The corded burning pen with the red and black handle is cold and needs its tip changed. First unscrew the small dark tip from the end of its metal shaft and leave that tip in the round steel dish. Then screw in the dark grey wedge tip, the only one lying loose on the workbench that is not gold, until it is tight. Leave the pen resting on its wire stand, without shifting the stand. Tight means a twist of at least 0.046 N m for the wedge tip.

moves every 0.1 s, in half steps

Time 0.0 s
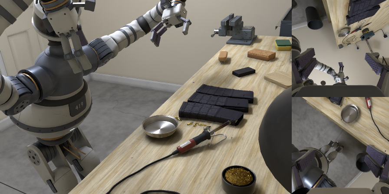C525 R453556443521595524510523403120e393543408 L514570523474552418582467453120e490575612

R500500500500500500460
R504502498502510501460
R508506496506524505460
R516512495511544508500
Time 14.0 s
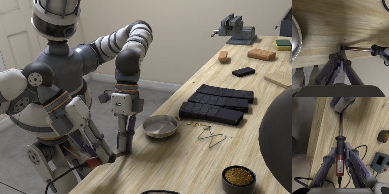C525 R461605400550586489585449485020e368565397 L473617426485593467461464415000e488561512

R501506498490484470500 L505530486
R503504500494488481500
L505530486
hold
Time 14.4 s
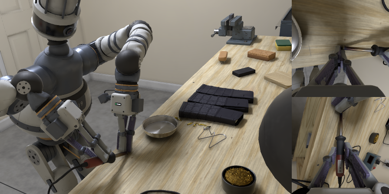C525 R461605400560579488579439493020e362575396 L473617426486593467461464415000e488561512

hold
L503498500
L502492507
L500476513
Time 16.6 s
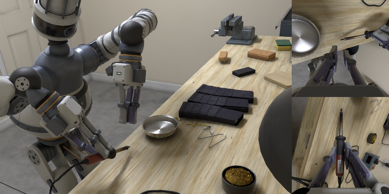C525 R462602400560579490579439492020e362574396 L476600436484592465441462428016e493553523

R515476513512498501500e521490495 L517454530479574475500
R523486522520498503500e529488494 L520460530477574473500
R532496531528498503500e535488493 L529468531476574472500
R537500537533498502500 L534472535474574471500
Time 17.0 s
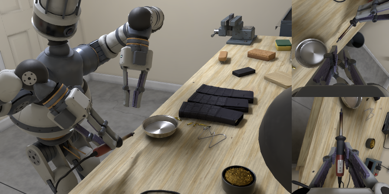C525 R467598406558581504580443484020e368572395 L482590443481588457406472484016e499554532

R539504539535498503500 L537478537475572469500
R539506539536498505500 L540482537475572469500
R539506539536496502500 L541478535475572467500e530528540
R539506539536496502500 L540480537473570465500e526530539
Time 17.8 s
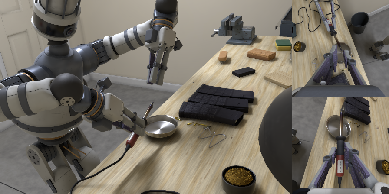C525 R482600422553572545584461463020e385568394 L497581459475580446434527570016e509565550

R537502537535498503500 L540476537469568457500
R537506537535498503500 L540480537469564457500
R537504537535498503500 L539480539468564456500
R537504537535498503500 L540480537469564455500e507522525
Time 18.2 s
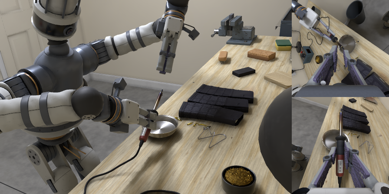C525 R491601431549558565587476456020e394570394 L507576468472575440493561579016e511569557

R537504537535498503500 L540480537467562453500e508526516
R538502536535498503500 L538480536467560453500
R537500535533498502500 L538478536466560452500
R532502534532498501500 L536484529467556453500
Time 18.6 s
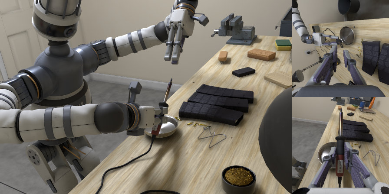C525 R499601438546542578588490454020e404576395 L515571475469569435546571553016e512573561

R524504525524498501500 L522502511474544461500
R517502515516500502500 L506518489481530471500
R507502508 L494526478489516484500
R502502504503500500500 L489524477496506495500
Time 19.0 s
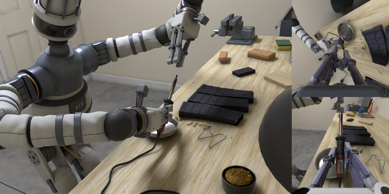C525 R502601441546535582588495453020e408579396 L516575473468567433567566534016e513577562

L493514485
hold
hold
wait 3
L500498500
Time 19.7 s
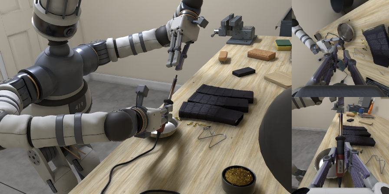C525 R502602441545534582588495453020e409579396 L516576472468567433567566534016e513577561

hold
hold
hold
L501506498495506496500
L502514497490512493500
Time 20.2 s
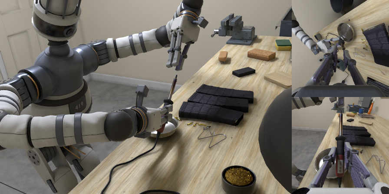C525 R502602441545534582588495453020e409579396 L516577472467566432569565530016e513578561

L504524495484516491500
L502528494483518490500e503538502
L500526490487516490500
L496522485492510494500
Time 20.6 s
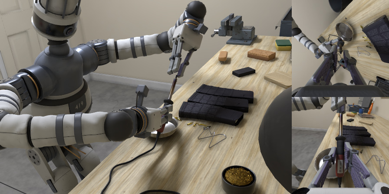C525 R502602441545534582588495453020e408579396 L516581471464562430576563517016e514584562

L493518485
L494510491
L496504495
hold
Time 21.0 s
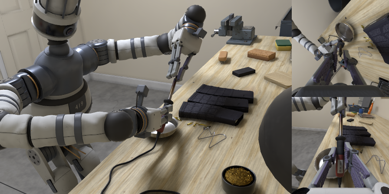C525 R502602441545534582588495453020e409579396 L515584468463561430577563514016e514586561

hold
hold
L500500500500500500484
hold
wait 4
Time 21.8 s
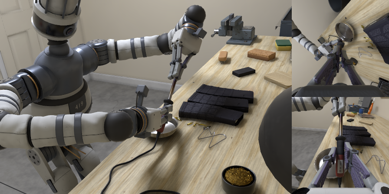C525 R502602441545534582588495454020e409579396 L515584468463561430577563514004e514586561

hold
hold
R500500500500502500500 L500500500510484517500
R500500500498504496500 L498498499524458548500
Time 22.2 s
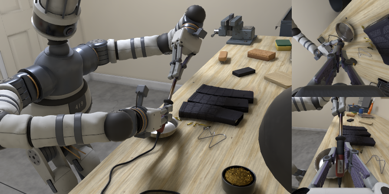C525 R502602441546535582588495453020e408579396 L515584468464561430573566519003e514585561

R500500500498506493500e485508494 L497496498536440569500
R500500500497506490500 L497494498540434577500
R500500500496506492500 L498496496539434579500e499486504
R499500502496508492500 L498494496539432579500
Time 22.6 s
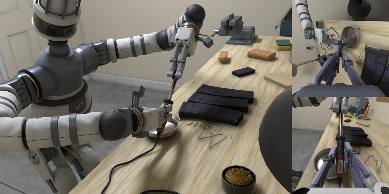C525 R502602441551534579586488450020e405580394 L514583468463561430513578561004e514582562

R499500502496508492500 L501494496542432578500
R499500502495506494500 L501496496542432578500e498484499
R499500502496506495500 L502496494540432577500
R499502502496506492500 L504498495541430580500
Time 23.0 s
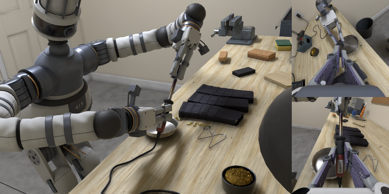C525 R502602441557533575582482445020e401580393 L515582467463561430442544569004e513578563

R499502502496504492500 L504498495541432580500
R499502502495504494500 L505500496540432577500e498486503
R499502502495504494500 L507500498540432577500
R499500502496504492500 L507500498540432577500
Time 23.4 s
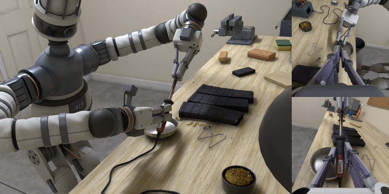C525 R502602442563532571578476442020e398580393 L516582466463561430407482533004e512575563

R499500502496504492500 L507500498540432577500
R497502500496506492500 L506504499540432577500
R496502502496504492500 L504504501540432577500e496488505
R498500503496504492500 L504504501542432578500
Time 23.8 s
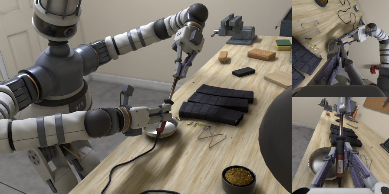C525 R501602442568530567573470439020e396581392 L517582466463561430431432477004e511570564

R499500502496504492500 L504506501541432580500
R497500500496504492500 L503506502540432577500
R499500502496504492500 L502506504540432577500e496486509
R499500502496506492500 L500506503540432577500
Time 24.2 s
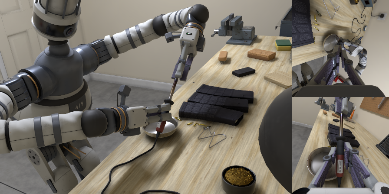C525 R501602442572528563569465437020e393581392 L517583467463561430497424435004e510567566

R499500502496506492500 L499504504541430580500
R497498500497506490500 L498502503542432578500
R498500499496504492500 L496504502542432578500e492482507
R499500502496506492500 L495504504542432578500
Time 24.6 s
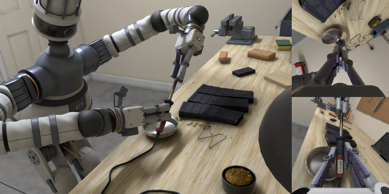C525 R501602442577526558563459435020e391581392 L517584468463561430566464434004e509563567

R499500502496506492500 L495502504540432577500
R499502502497506490500 L495502504540434577500
R500500500498504493500 L494500501532446561500
R500500500 L497500500516472532500
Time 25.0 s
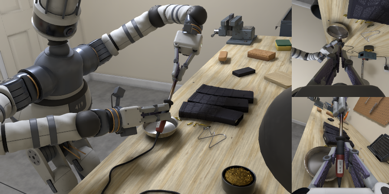C525 R501602442580523555559454434020e390582392 L516584468463561430593517467004e506558569

L500500500
hold
hold
L500500500501500498510
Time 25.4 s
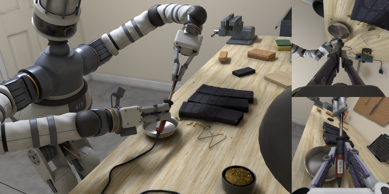C525 R501602442581523554558453433020e390582392 L516584468463561429593526474004e506557569

L500500500500500500508
hold
hold
hold
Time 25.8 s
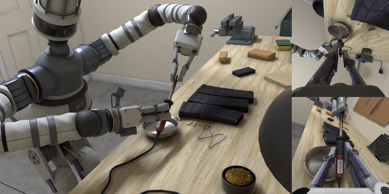C525 R501602442581523554558453433020e390582392 L516584468463561429593526474012e506557569

hold
R500500500502500501500 L501500498491516481500
R500500500504496505500 L504500498476542452500e508520499
R501500498505494506500 L504502498465560429500
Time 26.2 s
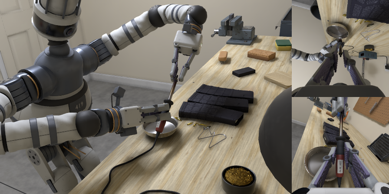C525 R501602442580523555559455433020e390582392 L516584468463561430591509460014e507559568

R501498498504494508500 L507500498458566422500
R500498500502494507500 L504498495458568422500
R501500498502494507500e503498500 L504498495460568423500e512528491
R501500498505494506500 L504498495459568420500
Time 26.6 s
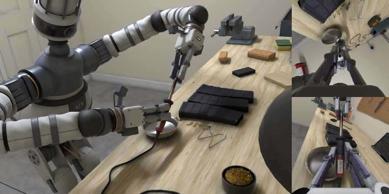C525 R501602442576526560565460435020e392581392 L517584467463561430550449430014e509564567

R503498500505494506500 L502498497459568420500
R502500501504492508500 L499496494460568423500
R500500500504492508500 L499494494460568423500
R501498498504494508500 L498496496458568422500e508522489
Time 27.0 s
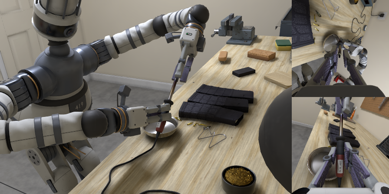C525 R501602442571529565570466438020e394581392 L517583466463561430478421443014e511568565

R501498498504494508500 L497496498459568420500
R501500498504494508500 L497496498458566422500
R501500498504494508500 L496496499458568422500
R503498500505494506500 L494496501461568421500e505520494
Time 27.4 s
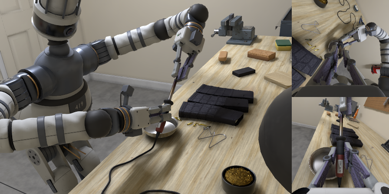C525 R501602442566531569575472440020e396580393 L517582466463561429419442493014e512572564

R502498501504494505500 L494498501461568421500
R500500500504494508500 L494500501458568422500
R501498498504494508500 L494498501458568422500
R501500498504494508500 L493500502459568420500e504520495
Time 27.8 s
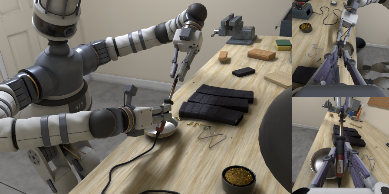C525 R501601442561532572579478443020e399580393 L516582466463561429411501546014e513575563

R502500501504494508500e516508502 L493502502460566423500
R503500500504494508500 L495502504460566423500
R501502498504494505500 L496504505460566423500
R500498500504494505500 L499502504461568421500
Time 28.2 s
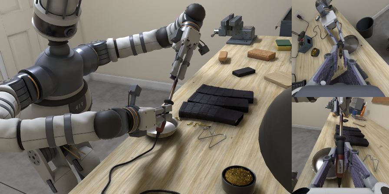C525 R502602441556533576583484446020e402581394 L514582467464561429460558571014e513580563

R500500500504492508500 L499506504461568421500
R501500498504492508500 L500504503458568422500e502522494
R503500500504494508500 L502504504458568422500
R503500500504494508500 L502506504460568423500
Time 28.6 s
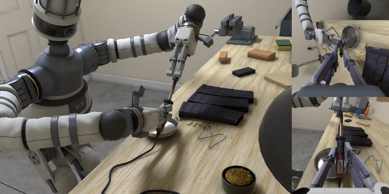C525 R502601441550534580586490450020e406580395 L515583468463561429533579551014e514583562

R500500500504494508500 L502506501461568421500e502518491
R500500500504496505500 L503504500468552439486
L500502500484526468500
hold
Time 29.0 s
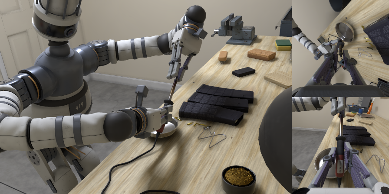C525 R502602441546534582588495453020e408581395 L515584468464561429576563515011e514586561

L500500500
hold
hold
L500498500509486519500
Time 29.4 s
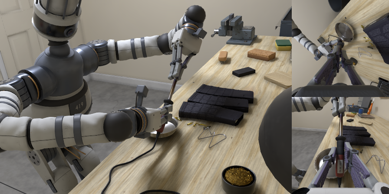C525 R502602441546534582588495453020e408581395 L515584468464561430577563515003e514586561

R500500500498504496500 L498496499524460548500
R500500500495506494500 L497496498536440569500e498488506
R497500500496506492500 L496494499540432577500
R499500502496506492500 L497494498540432577500
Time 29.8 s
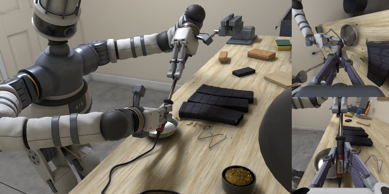C525 R502601441550534580586490450020e406581395 L514583468463561430531579552003e514583562

R499500502495506494500 L500496497540432577500e498484506
R500500500495506494500 L501494496539432579500
R500500500495506494500 L502496494541432580500
R499500502496506492500 L504496495541432580500
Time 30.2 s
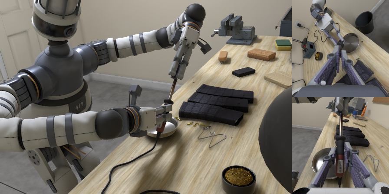C525 R502602441556533576583484446020e402580394 L515582467463561430458556571003e513579563

R497500500496506492500 L504496495540432577500e498486499
R499500502496504492500 L504498498540432577500
R499500502496504492500 L505500496540432577500
R499500502496504492500 L507500498542432578500
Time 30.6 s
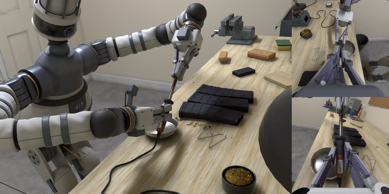C525 R502602442561532573580478443020e399581393 L515582466463561430414506550003e513576563

R496500502496504492500 L505500496540432577500
R497500500496504492500 L506502499540430577500e498484503
R498500503496504492500 L506504499540432577500
R499500502496504492500 L506504502541432580500
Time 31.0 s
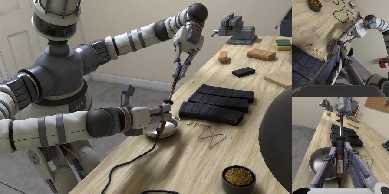C525 R501602442566531568575472440020e396581393 L517582466464561430419441491003e512572564

R499500502496504492500 L504504501541432580500
R497500500496506492500 L504504501540432577500e496486505
R496500502496506492500 L503504502542432578500
R499500502496504492500 L502506504540432577500
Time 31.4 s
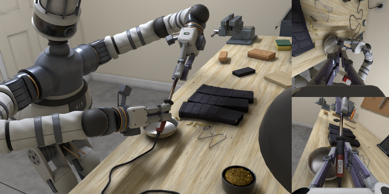C525 R501602442571529564570466437020e394581392 L517583467463561430479421442003e511568565

R499500502497504490500 L502504504540432577500
R499500502497504490500 L499504504540432577500e495484506
R497500500496506492500 L496504505542432578500
R497500500496506492500 L496504505540432577500
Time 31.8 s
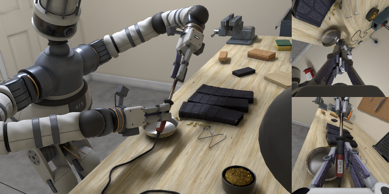C525 R501602442576526560565460435020e392581392 L517584467463561430552450430003e509564567

R499500502496506492500 L496502505540432577500
R499500502496506492500 L495500504540432577500
R497500500496506492500 L493500502542432578500e492482504
R497500500498504493500 L494500501532448561500
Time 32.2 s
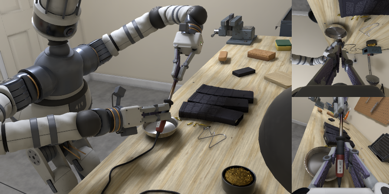C525 R501602442580523555559454434020e390582392 L516584468464561430592510462003e507559569

R500500500 L499500502516472532500
hold
hold
L500500500
L500500500500500500510
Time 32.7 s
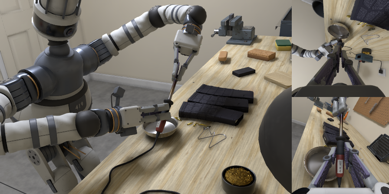C525 R501602442581523555558453433020e390582392 L516584468464561429593526474003e507559569

L500500500500500500508
hold
hold
hold
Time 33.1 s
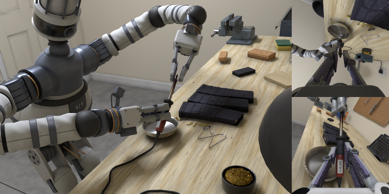C525 R501602442581523555558453433020e390582392 L516584468464561429593526474014e507559569

hold
R500500500502500501500 L501500498490516483500
R500500500504498505500 L504500498476542452500
R501498498504494508500 L505500496464560431500
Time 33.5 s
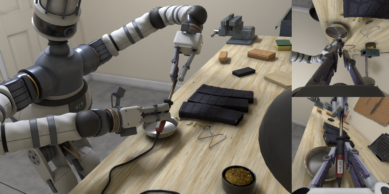C525 R501602442579524556560456433020e390582392 L516584468463561430589501455014e507560568

R501498498504492508500 L505500496458568422500
R500500500502494507500 L505500496459568420500
R502500501505494506500 L504498495459568420500
R501498498505494506500 L502496497460568423500e509526492
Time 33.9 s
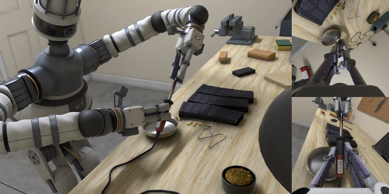C525 R501602442575526561566461435020e392582392 L517584467463561430542443429014e509564567

R501498498504494508500 L502496497460568423500
R500500500504494508500 L501496496458568422500
R502500501504494508500 L499496494458568422500
R501500498504494508500 L498496496458566422500e506520495
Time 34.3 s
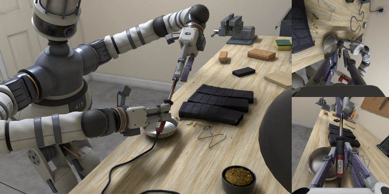C525 R501602442571529565571467438020e394581392 L517583466463561430468421448014e511568565

R501498498504494508500 L497496498459568420500
R501498498504494505500 L496496499459568420500
R501498498504492505500 L494494498460568423500e505522494
R501500498504492508500 L496498499460566423500
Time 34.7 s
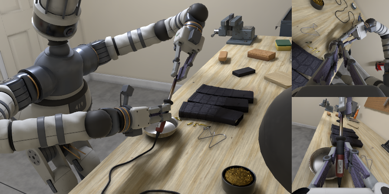C525 R501602442565531569576472441020e396581392 L516582466463561430415448499014e512572564

R503500500504494508500 L496498499459568420500
R502498501504494508500 L494498501459568420500
R500498500504494508500 L493500502460568423500
R501500498504494508500 L495500504458568422500e504522498
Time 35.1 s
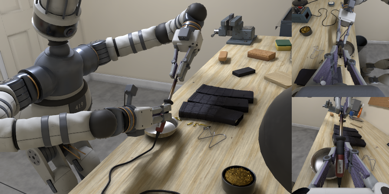C525 R501601442560532573580479444020e399580393 L515582466463561430414508551014e513575563

R503500500504494508500 L495500504459568420500
R502500501504494508500 L495502504459568420500
R501500498505494506500 L496502502459568420500e503520492
R501500498505494506500 L498504503460568423500
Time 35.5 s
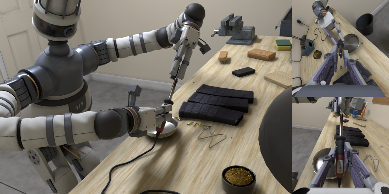C525 R502602441556533576583484446020e402580394 L515582467464561429460558571014e513580563

R501500498504494508500 L499504504460568423500
R500500500504492508500 L499506504459568420500
R502498501502492507500 L502506504459568420500e502520494
R503500500502494507500 L502506504460568423500
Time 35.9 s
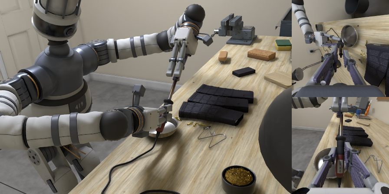C525 R502601441550534580586490451020e406579395 L514583468464561430533579551014e514583562

R503500500504494508500 L503506502460568423500
R500498500504496505500 L502502501468552439486
L500502500485526469500
R500500500502500501500 L500500500496508492500
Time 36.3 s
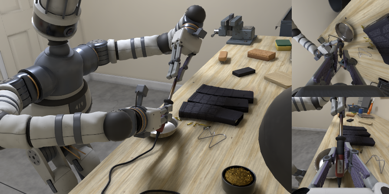C525 R502601441546534582588495453020e408579395 L515584468463561430577563515012e514586561

R500500500
hold
hold
R500500500498500499500 L498498499508484516500e501502498
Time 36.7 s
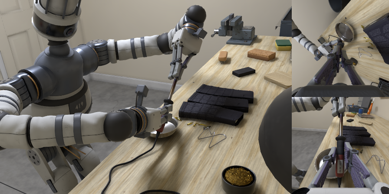C525 R502601441546534582588495453020e408579395 L515584468463561430575564516003e514586561

R500500500496504495500 L498498499524458548500
R499500502495506494500 L497496498536440569500
R497498500496506492500 L497492498540434577500e498482506
R497500500496504492500 L498494496540432577500e498486503
